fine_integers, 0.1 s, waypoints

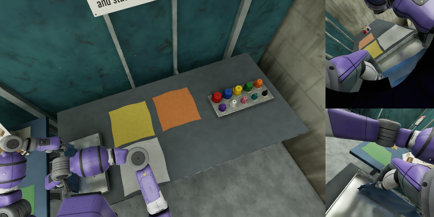R 429 209 124, 0 0 -100, 0 100 0, 0, tips 15 41 125, 23 54 125, 8 53 126, -10 43 55. L 600 207 129, 0 0 -100, 1 100 0, 0, tips 15 -43 122, 17 -57 123, 6 -45 62, -10 -44 55. Base. Camera 205 -284 989, 46 -8 -88, -30 -95 -8
42935,20857,12401,17,31383,21,0,1539,4129,12505,2299,5437,12517,779,5312,12604,-1001,4293,5525,59995,20749,12946,84,31399,8,0,1513,-4308,12153,1653,-5715,12317,638,-4509,6240,-1006,-4353,5547,0,0,0

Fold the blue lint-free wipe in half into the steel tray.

42887,19795,11382,28,31372,-12,8,1811,6638,11435,2107,4442,12125,531,4031,11949,-997,4233,5579,59948,19822,11942,-34,31418,4,0,1841,-6268,11232,2036,-3784,11410,635,-4444,6339,-1005,-4361,5549,-21,-47,2
